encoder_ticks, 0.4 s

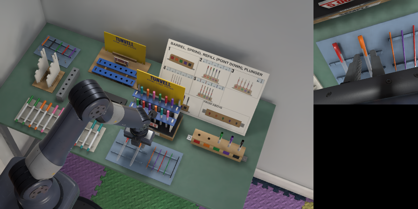R joints 32 46 98 3 33 143, 425 -221 52, 5 0 -100, 4 -100 0, 21. Torso joints 517. Base. Camera -286 -540 1689, 48 17 -86, 41 -91 4
2413,2576,3159,2079,2427,3678,21,517,0,0,2048

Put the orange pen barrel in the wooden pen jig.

2401,2634,3137,2081,2391,3696,21,517,0,0,2048
